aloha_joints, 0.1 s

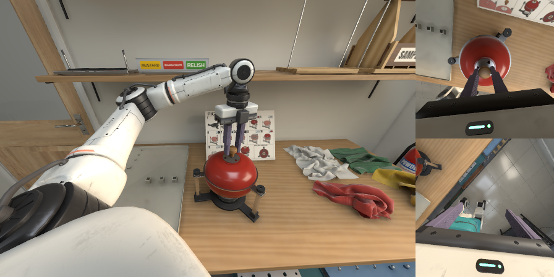R joints 153 36 -112 100 -39 100 -120, 336 -161 1258, 0 0 -100, 0 -100 0, 128. L joints 107 57 -88 93 100 -106 110, 465 333 1099, 0 0 -100, 95 -30 0, 34. Torso joints 393. Base. Head 50 30. Camera 128 69 1387, 56 66 -50, 77 -64 0
[1.871, 1.002, -1.536, 1.629, 1.752, -1.850, 1.921, 0.27, 2.665, 0.623, -1.947, 1.751, -0.678, 1.751, -2.103, 1.00, 0.393, 0.000, 0.000, 0.000, 0.873, 0.522]

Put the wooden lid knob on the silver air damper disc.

[1.862, 1.007, -1.538, 1.636, 1.747, -1.840, 1.922, 0.18, 2.665, 0.623, -1.946, 1.751, -0.678, 1.751, -2.103, 1.00, 0.393, 0.000, 0.000, 0.000, 0.872, 0.522]
